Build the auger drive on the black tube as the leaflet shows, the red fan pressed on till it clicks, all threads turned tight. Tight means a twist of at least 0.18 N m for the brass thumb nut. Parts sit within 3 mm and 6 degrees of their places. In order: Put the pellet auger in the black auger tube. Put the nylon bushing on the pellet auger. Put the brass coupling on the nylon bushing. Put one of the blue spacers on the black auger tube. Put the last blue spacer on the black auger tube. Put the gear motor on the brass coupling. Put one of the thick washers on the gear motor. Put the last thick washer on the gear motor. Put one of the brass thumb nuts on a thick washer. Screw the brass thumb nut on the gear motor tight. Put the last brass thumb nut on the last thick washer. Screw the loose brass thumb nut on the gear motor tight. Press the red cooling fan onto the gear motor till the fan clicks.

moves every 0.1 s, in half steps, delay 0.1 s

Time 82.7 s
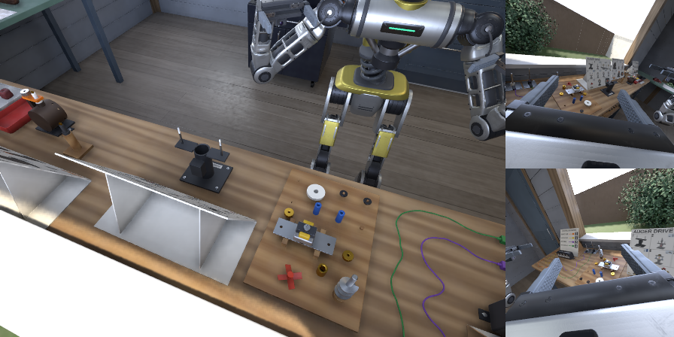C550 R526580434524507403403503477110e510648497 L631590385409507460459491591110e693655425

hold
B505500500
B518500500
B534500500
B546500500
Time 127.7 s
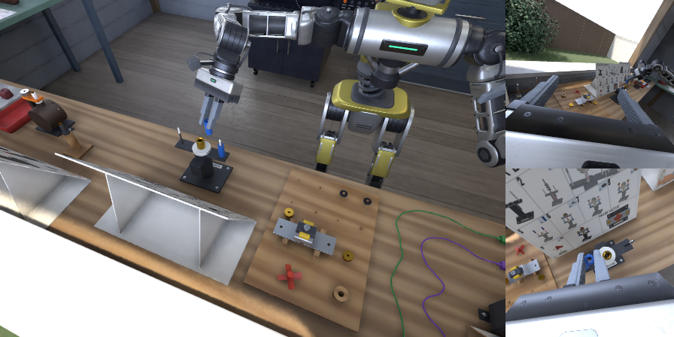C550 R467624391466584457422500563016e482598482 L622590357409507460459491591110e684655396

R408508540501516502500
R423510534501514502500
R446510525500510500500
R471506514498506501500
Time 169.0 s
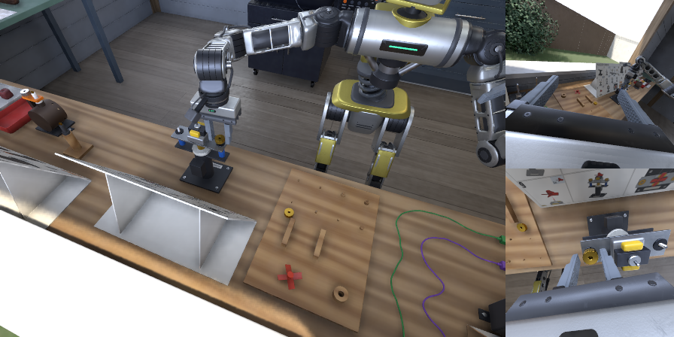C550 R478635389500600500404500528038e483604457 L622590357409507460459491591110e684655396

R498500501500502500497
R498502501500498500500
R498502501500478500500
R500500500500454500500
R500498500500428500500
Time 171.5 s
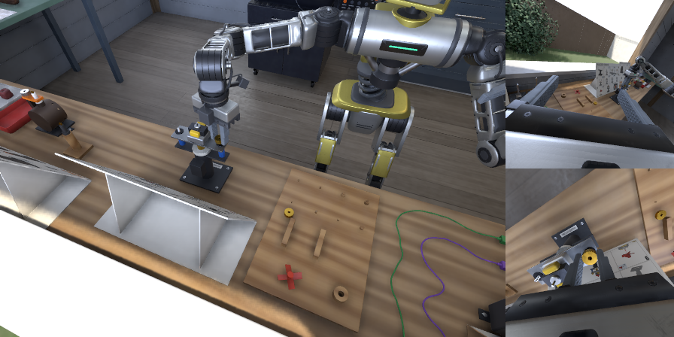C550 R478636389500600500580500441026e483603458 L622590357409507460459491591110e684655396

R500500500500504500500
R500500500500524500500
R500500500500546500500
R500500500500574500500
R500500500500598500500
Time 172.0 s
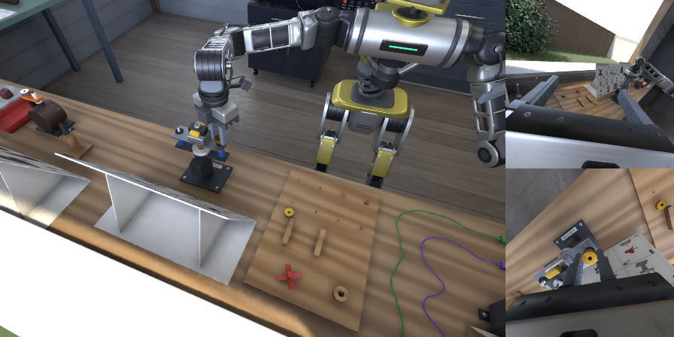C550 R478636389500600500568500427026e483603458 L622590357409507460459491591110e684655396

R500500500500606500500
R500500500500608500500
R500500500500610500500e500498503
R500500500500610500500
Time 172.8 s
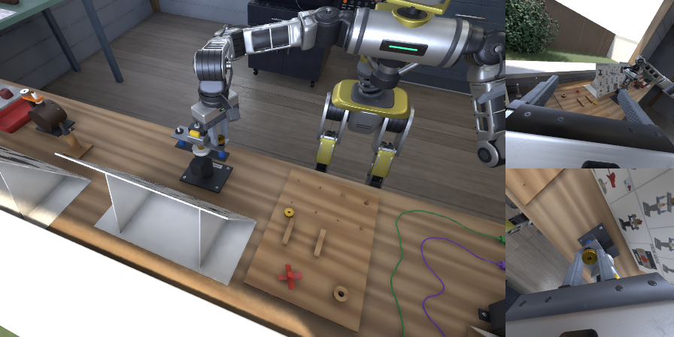C550 R478636389500600500424500435026e483604458 L622590357409507460459491591110e684655396

R500500500500610500500
R500500500500610500500
R500500500500608500500
R500500500500608500500e498488504
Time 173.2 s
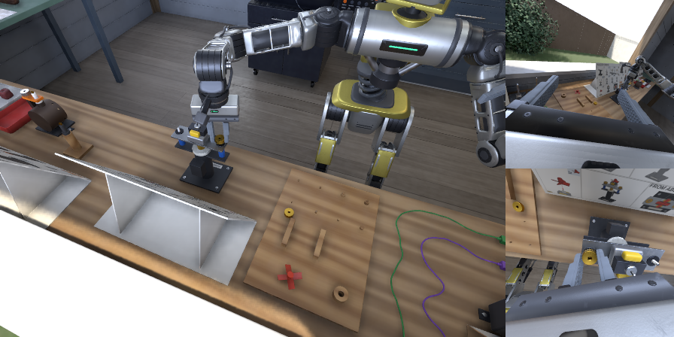C550 R478636389500600500401500512026e483605457 L622590357409507460459491591110e684655396

R500500500500608500500
R500500500500610500500
R500500500500610500500
R500500500500608500500
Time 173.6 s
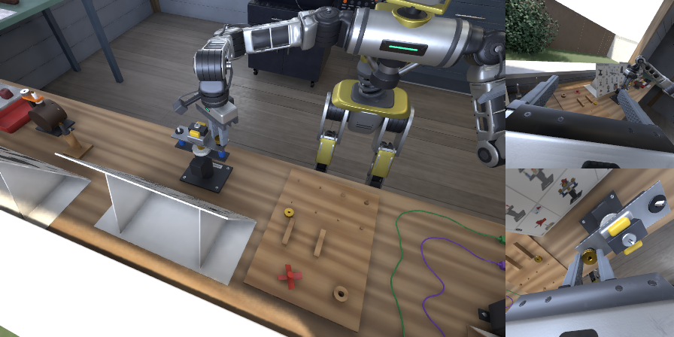C550 R478636389500600500442500581026e483603458 L622590356409507460459491591110e684655396

R500500500500608500500
R500500500500608500500
R500500500500608500500e500498503
R500500500500610500500
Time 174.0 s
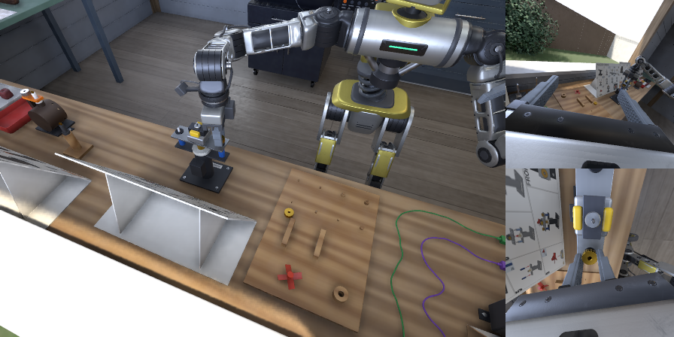C550 R478636389500600500520500598026e483604457 L622590357409507460459491591110e684655396

R500500500500610500500
R500500500500604500500
R500500500500584500500
R500500500500560500500
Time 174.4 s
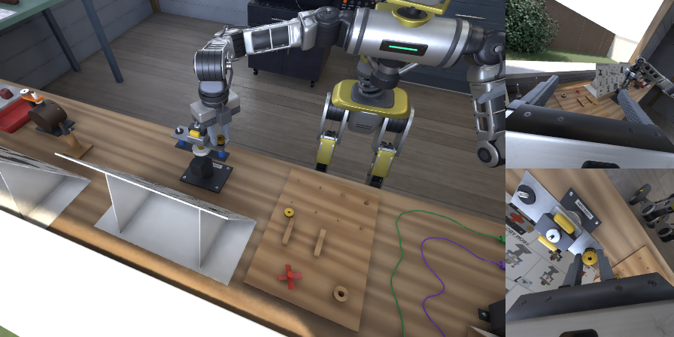C550 R478636389500600500585500552026e483604457 L622590357409507460459491591110e684655396

R500500500500532500500
hold
R500500500500502500500
hold
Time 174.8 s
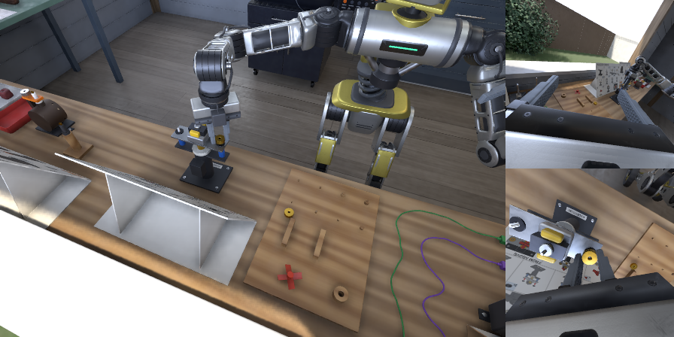C550 R478636389500600500597500526026e483605457 L622590357409507460459491591110e684655396

hold
R500500500500500500510
hold
hold
hold
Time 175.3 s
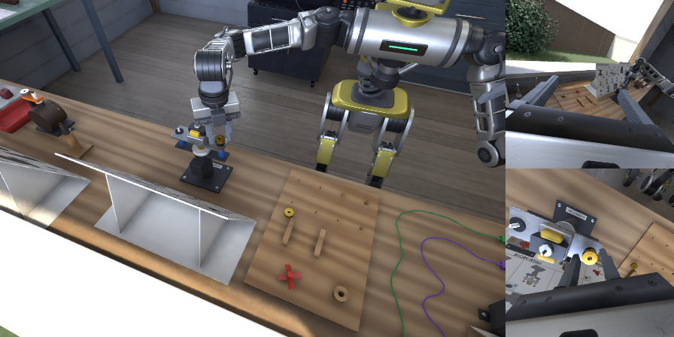C550 R478636389500600500597500526036e483605457 L622590357409507460459491591110e684655396

R500500500500496500500
R500500500500478500500
R500500500500454500500
R500500500500426500500
R500500500500402500500
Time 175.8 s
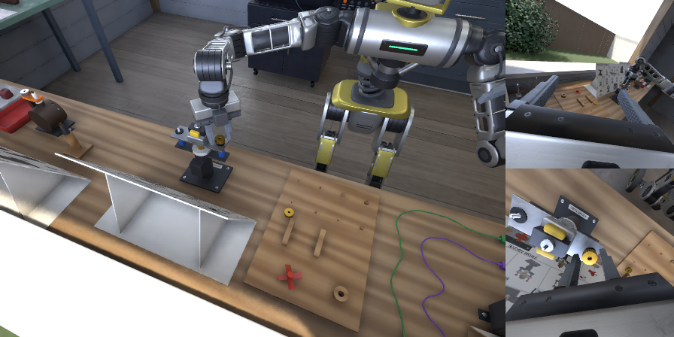C550 R478636389500600500591500542036e483604457 L622590357409507460459491591110e684655396

R500500500500392500500
R500500500500392500500
R498500501500392500500
R498500501500392500500
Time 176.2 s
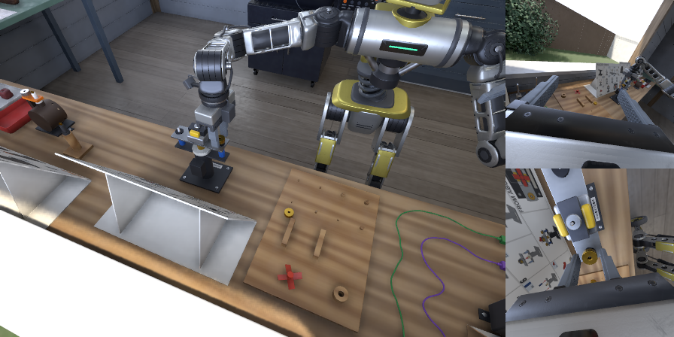C550 R478636389500600500534500594036e483604457 L622590357409507460459491591110e684655396

R500500500500392500500
R500500500500392500500
R500500500500390500500
R500500500500390500500
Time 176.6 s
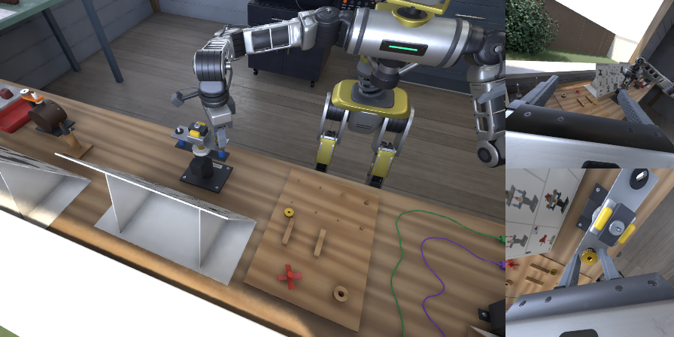C550 R478636389500600500454500589036e483604458 L622590357409507460459491591110e684655396

R500500500500392500500
R500500500500392500500
R500500500500392500500e499492508
R500500500499392498500
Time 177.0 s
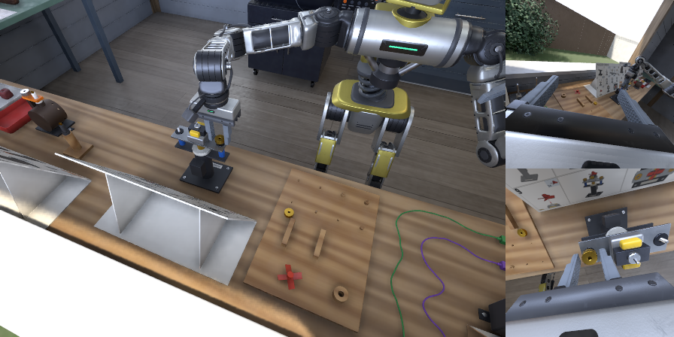C550 R478636389500600501403500526036e483603458 L622590357409507460459491591110e684655396

R500500500499390498500
R500500500500390500500
R500500500500392500500
R500500500500392500500
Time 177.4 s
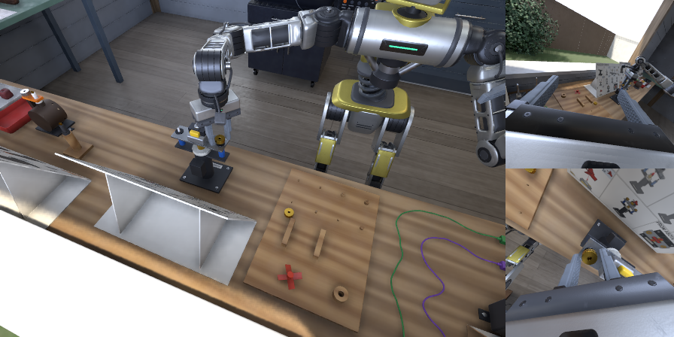C550 R478636389500600500416500446036e483602458 L622590357409507460459491591110e684655397

R500500500500392500500
R500500500500392500500
R500500500500390500500
R500500500500390500500
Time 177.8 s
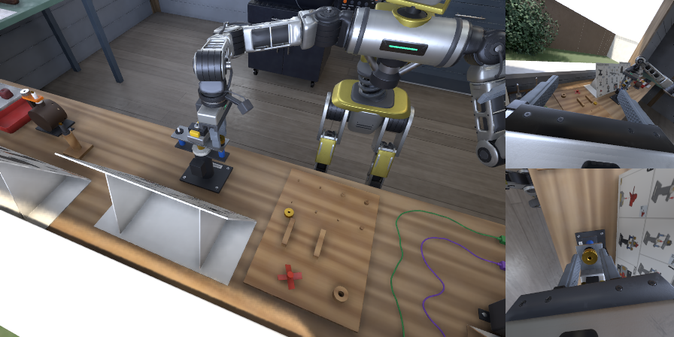C550 R478636389500600500483500402036e483602458 L622590357409507460459491591110e684655396

R500500500500392500500
R500500500500396500500
R500500500500416500500
R500500500500440500500
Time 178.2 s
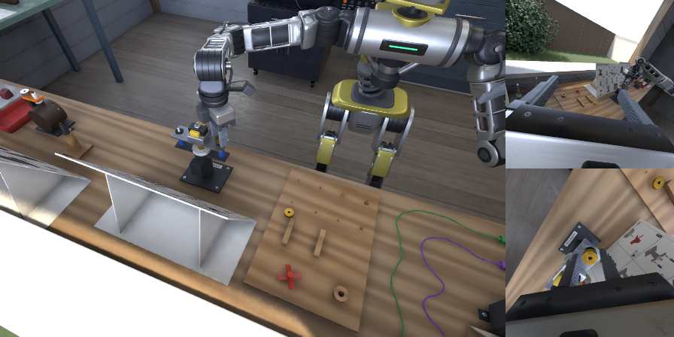C550 R478636389500600500560500420036e483602458 L622590357409507460459491591110e684655396

R500500500500468500500
R500500500500490500500
hold
R500500500500500500484
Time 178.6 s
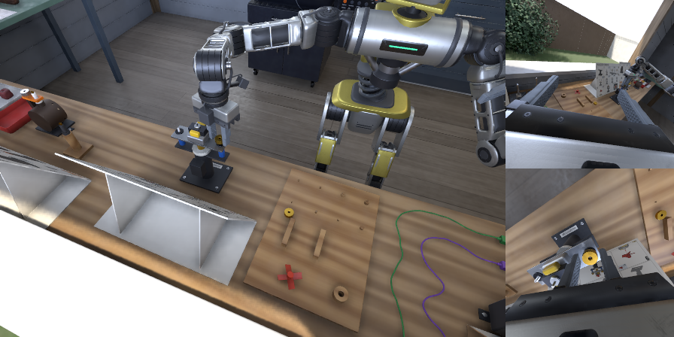C550 R478636389500600500580500441036e483602458 L622590357409507460459491591110e684655396

hold
hold
hold
R500500500500504500500
R500500500500524500500
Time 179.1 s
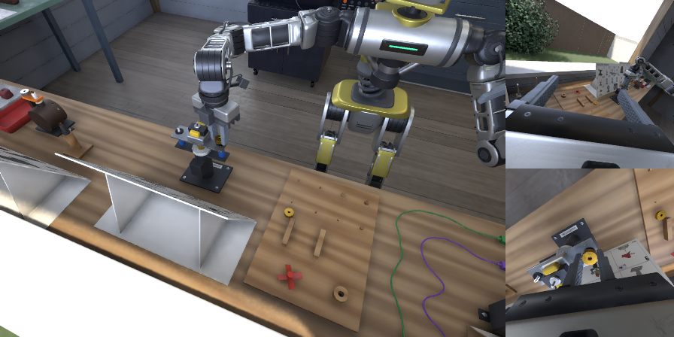C550 R478636389500600500581500441026e483602458 L622590356409507460459491591110e684655396

R500500500500546500500
R500500500500574500500
R500500500500598500500
R500500500500606500500
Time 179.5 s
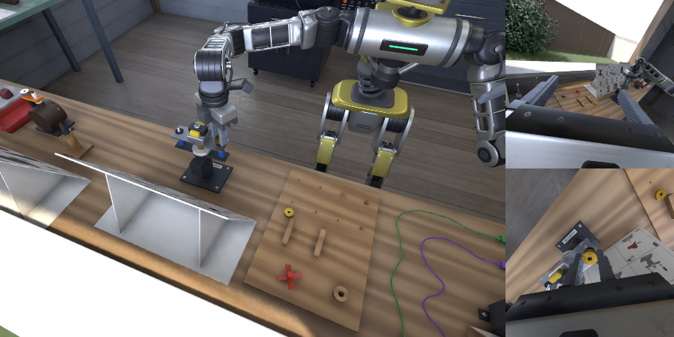C550 R478636389500600500556500417026e483602458 L622590357409507460459491591110e684655396

R500500500500608500500e500498503
R500500500500608500500
R500500500500608500500
R500500500500610500500
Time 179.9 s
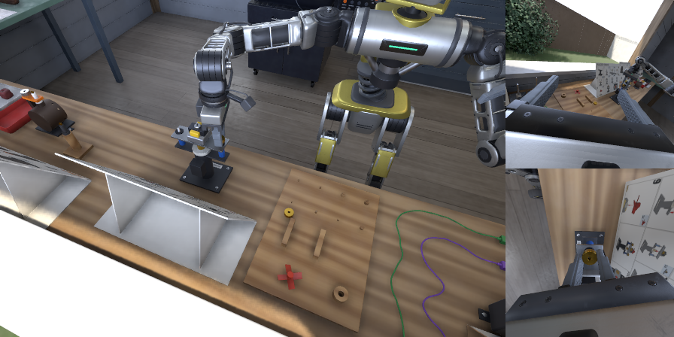C550 R478636389500600500477500403026e483602458 L622590357409507460459491591110e684655396

R500500500500610500500
R500500500500608500500
R500500500500608500500
R500500500500610500500
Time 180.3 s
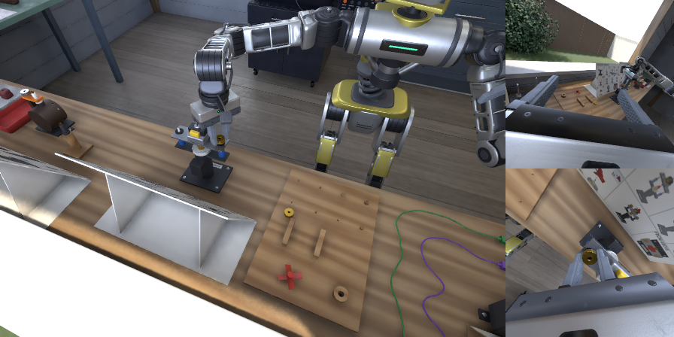C550 R478636389500600500413500451026e483603458 L622590356409507460459491591110e684655396

R500500500500610500500
R500500500500608500500
R500500500500608500500e500498503
R500500500500608500500
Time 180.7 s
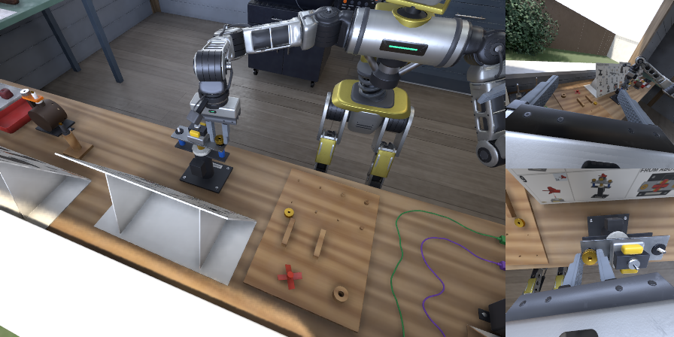C550 R478636389500600500405500532026e483603458 L622590357409507460459491591110e684655396

R500500500500608500500
R500500500500610500500
R500500500500610500500
R500500500500608500500
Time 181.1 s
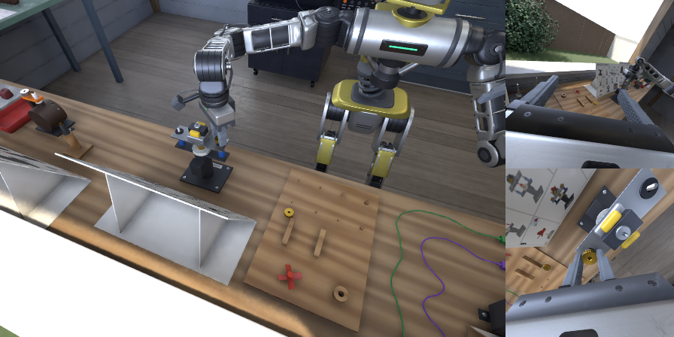C550 R478636389500600500459500591026e483603458 L622590357409507460459491591110e684655396

R500500500500608500500
R500500500500610500500
R500498500500610500500
R500498500500608500500
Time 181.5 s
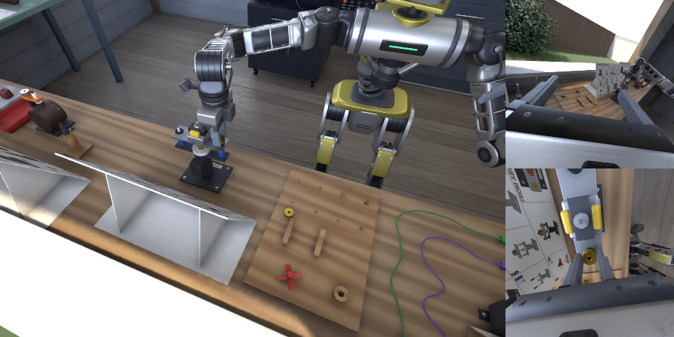C550 R478636389500600500540500592026e483604457 L622590357409507460459491591110e684655396

R500498500500604500500e500498503
R500498500500584500500
R500498500500560500500
R500498500500532500500
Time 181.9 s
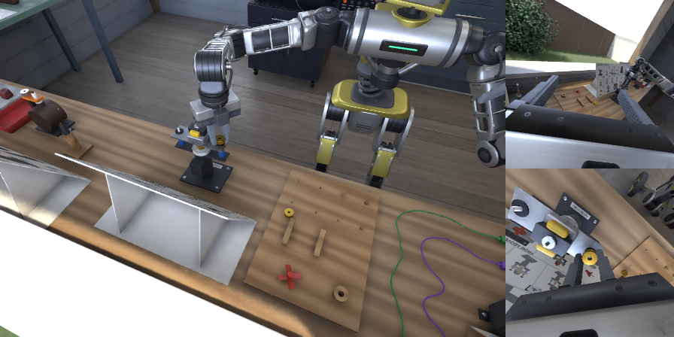C550 R478636389500600500592500540026e483604458 L622590357409507460459491591110e684655396

R500498500500510500500
R500498500500502500500
hold
R500498500500500500510
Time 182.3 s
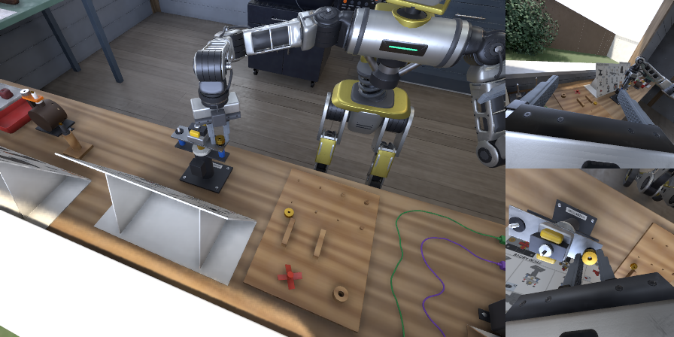C550 R478636389500600500597500526026e483604457 L622590356409507460459491591110e684655396

hold
hold
hold
R500502500500496500500
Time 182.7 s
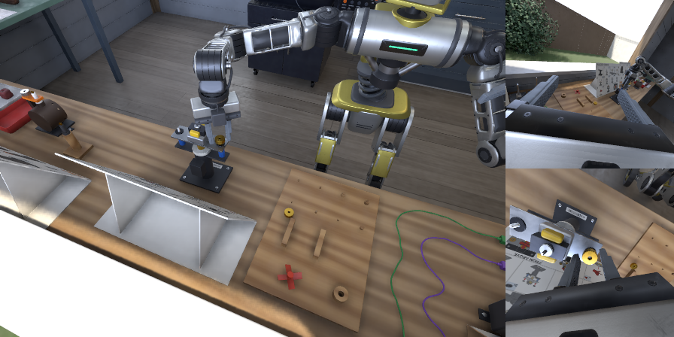C550 R478636389500600500597500526036e483604457 L622590357409507460459491591110e684655396

R500502500500478500500
R500500500500454500500
R500500500500426500500
R500500500500402500500
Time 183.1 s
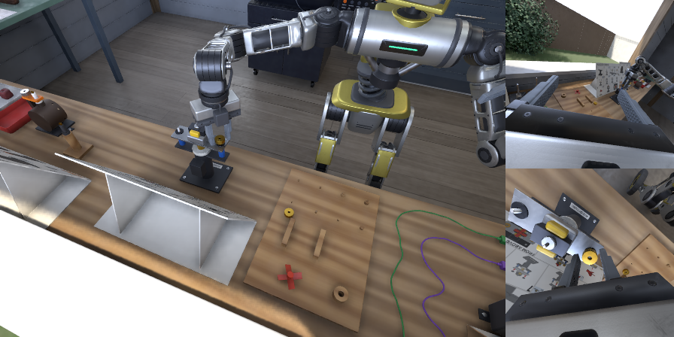C550 R478636389500600500587500549036e483604457 L622590357409507460459491591110e684655396

R500500500500394500500
R500500500500392500500
R500500500500392500500
R500500500500392500500
